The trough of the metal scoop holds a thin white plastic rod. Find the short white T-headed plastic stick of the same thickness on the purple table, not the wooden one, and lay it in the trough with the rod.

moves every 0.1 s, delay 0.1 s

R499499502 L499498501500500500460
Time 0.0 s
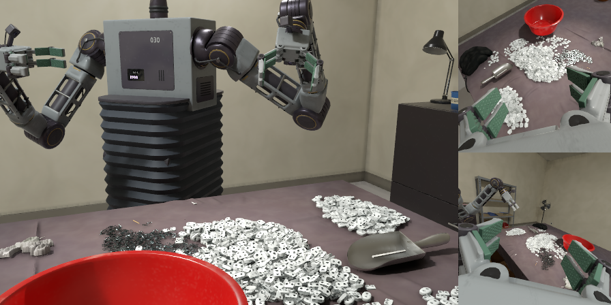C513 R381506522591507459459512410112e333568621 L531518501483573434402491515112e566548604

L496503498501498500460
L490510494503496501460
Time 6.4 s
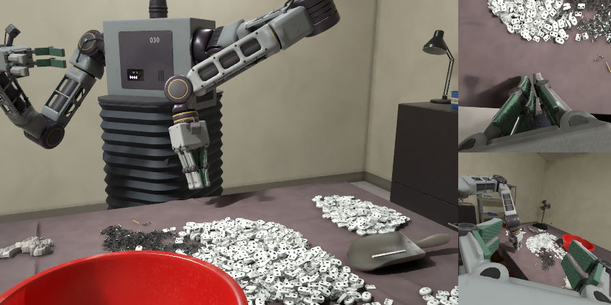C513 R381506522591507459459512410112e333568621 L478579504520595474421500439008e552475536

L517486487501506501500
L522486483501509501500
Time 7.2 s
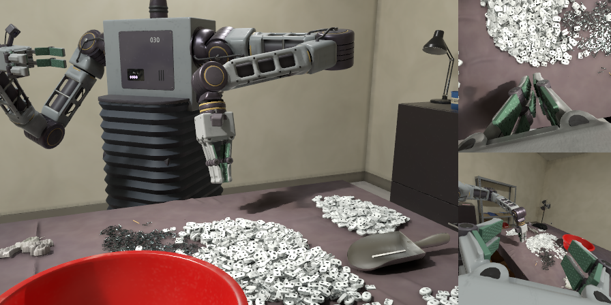C513 R381506522591507459459512410112e333568621 L493571490512596474409500460008e571501557

L535492474500516500500e506524521
L539491468500518500500e504519517
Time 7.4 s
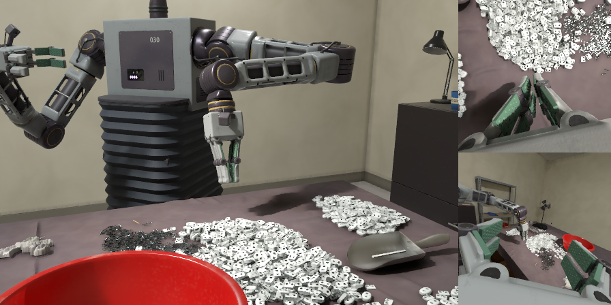C513 R381506522591507459459512410112e333568621 L498570485509596473405499468008e573509562

L541492466500519500500e502514512
L541493466499519500500e501507507
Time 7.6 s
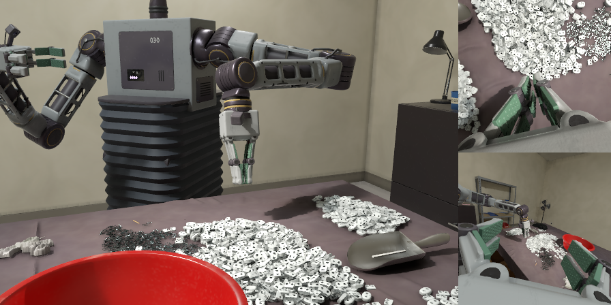C513 R381506522591507459459512410112e333569621 L506569479504596473402499480008e574514566

L541495466499520501500
L541495466498520501500
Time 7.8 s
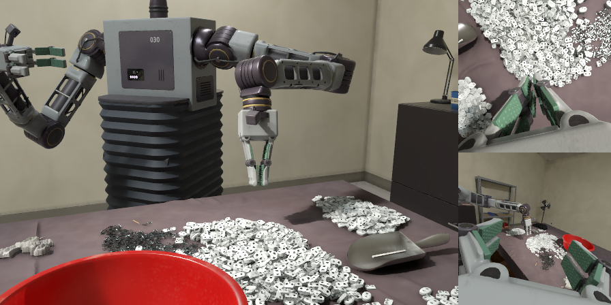C513 R381506522591507459459512410112e333568621 L515568471500596473400498494008e574516568

L541495465497520500500
L541497466497519500500
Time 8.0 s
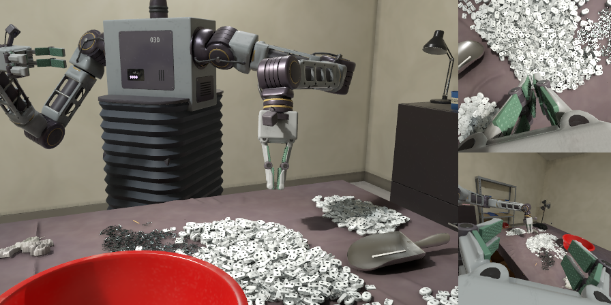C513 R381506522591507459459512410112e333568621 L523567463494596472400497509008e574517568

L541498466497519500500
L539500467497519500500
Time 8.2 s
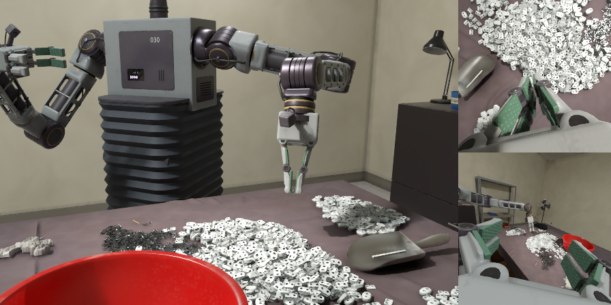C513 R381506522591507459459512410112e333568621 L532567456490595472403497522008e574515566

L537500469496518500500
L534500472496516500500
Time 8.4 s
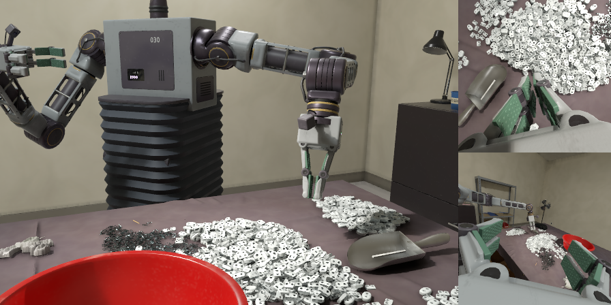C513 R381506522591507459459512410112e333568621 L540567448486595472407496536008e573510563

L529501477496513500500
L524500481497511500500e486458475
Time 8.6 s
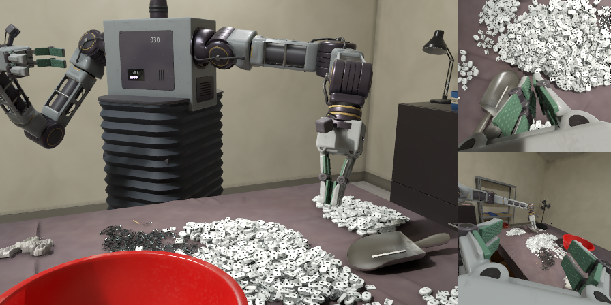C513 R381506522591507459459512410112e333568621 L547568442481594472412497547008e572503558

L522502484497510500500e482466473
L520503485497509500500e480474472
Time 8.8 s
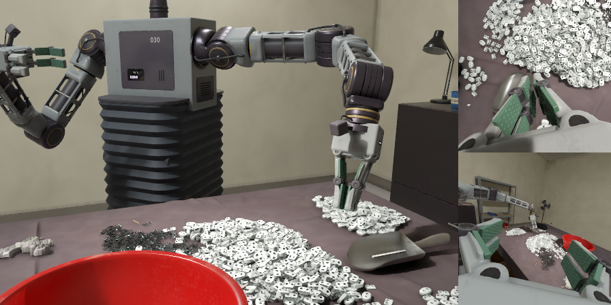C513 R381506522591507459459512410112e333568621 L553569437479593471416497554008e570495553

L518503485497507500500e479483472
L516504487498505500500e479491475
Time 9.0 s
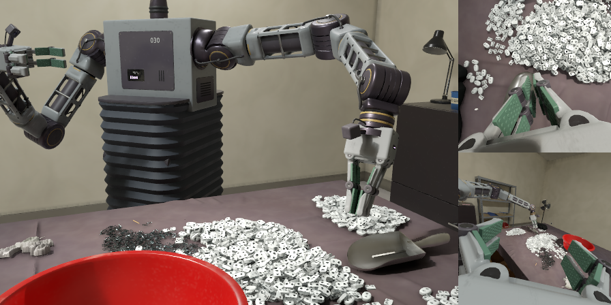C513 R381506522591507459459512410112e333569621 L557570434477593471420498559008e566489548

L516504488498505499500e478496473
L514506489499504499500e478504474
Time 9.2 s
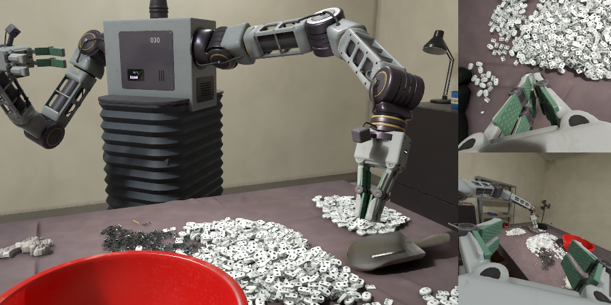C513 R381506522591507459459512410112e333568621 L561571430475592471422498563008e562487543

L512508491e480510477
L508507495e485509484
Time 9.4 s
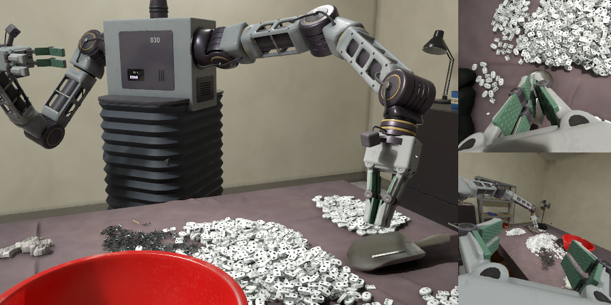C513 R381506522591507459459512410112e333568621 L564573427474592471424499565008e557487538

Le492504492
hold
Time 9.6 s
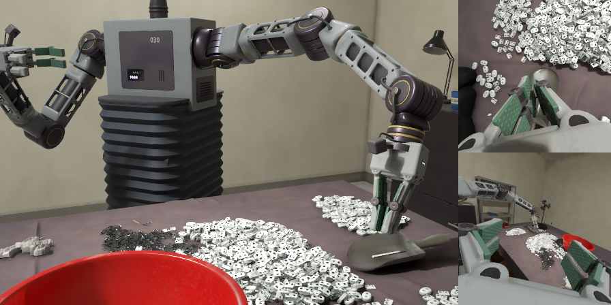C513 R381506522591507459459512410112e333568621 L566575426474592472424499565008e554489535

L499497502499500500500
hold
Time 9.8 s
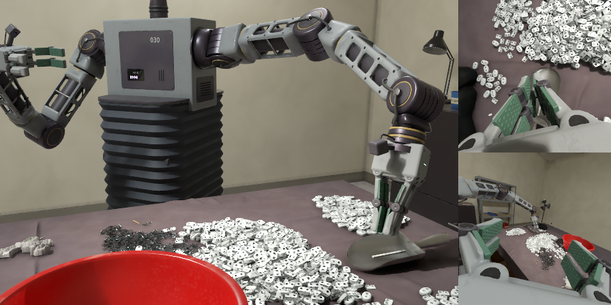C513 R381506522591507459459512410112e333568621 L566575425474592471424499565008e554489535

L499498502
hold
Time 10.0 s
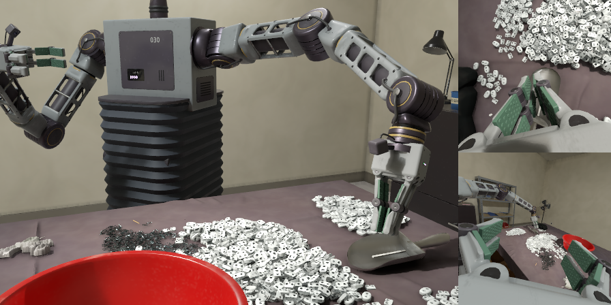C513 R381506522591507459459512410112e333568621 L566575425474592471424500566008e554489535

R499502501e501503498 L499500502e497503497
R499508502e501510498 L499507503e497510497
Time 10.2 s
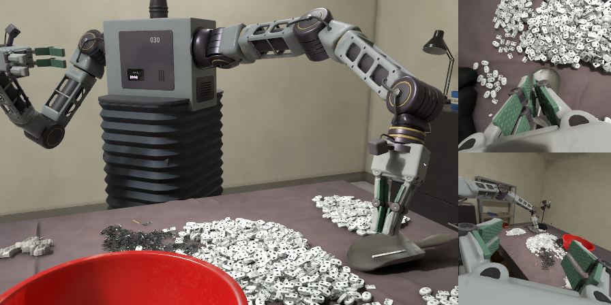C513 R381506522591507459459512410112e333568621 L566575425474592471424500565008e554489535

R499516502e500517498 L499515503e497519497
R500520501e500521498 L500519502e497523497
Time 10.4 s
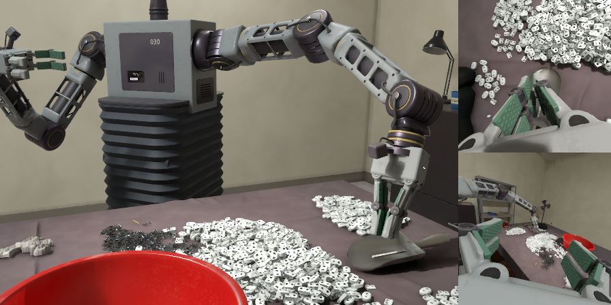C513 R381509522591507459459512410112e333570621 L566578426474592471424500565008e554490535

R500517501e500519497 L500516501e497521497
R500509501e500512497 L499508502e497514497
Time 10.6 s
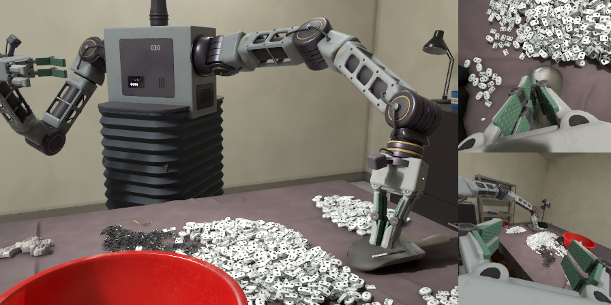C513 R381514522591507459459512410112e333575621 L566583425474592471424500565008e554495535

R499502502
hold
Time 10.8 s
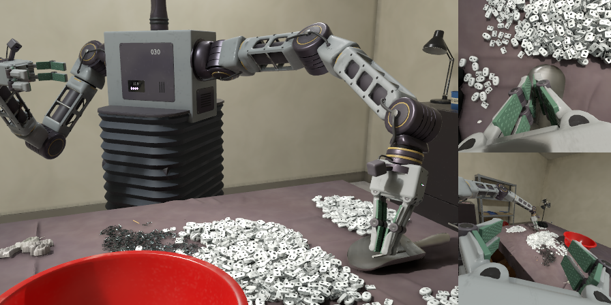C513 R381515522591507459459512410112e333578621 L566585425474592471424500565008e554498535

L499497502
hold
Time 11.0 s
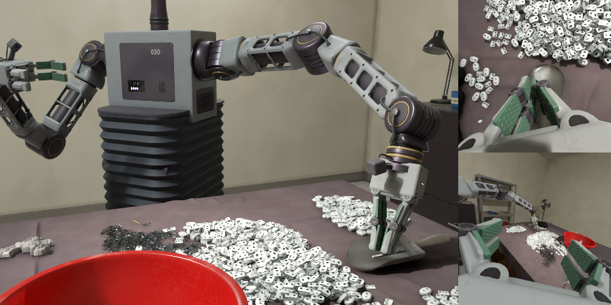C513 R381515522591507459459512410112e333578621 L566584425474592471424500565008e554498535

hold
L500501501e492501491
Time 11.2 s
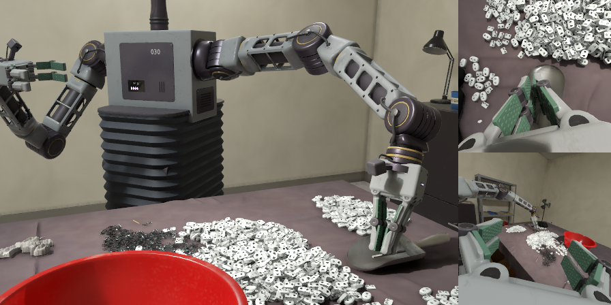C513 R381515522591507459459512410112e333578621 L566584425474592471424500565008e554498535

L501503500e487500488
L500502500
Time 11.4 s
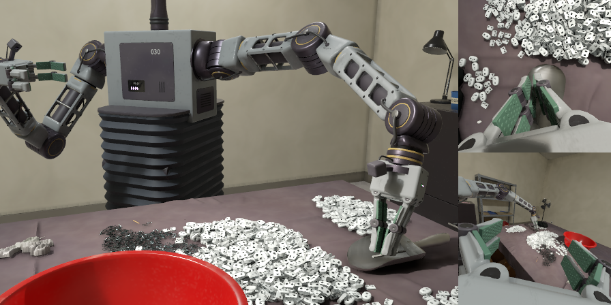C513 R381515522591507459459512410112e333578621 L566585425474592471424499566008e553498534

hold
hold
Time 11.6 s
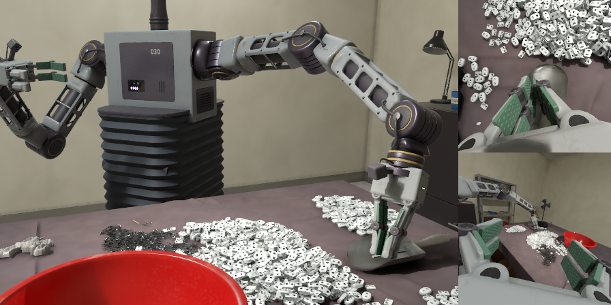C513 R381515522591507459459512410112e333578621 L566586425474592471424500565008e551498532

hold
hold
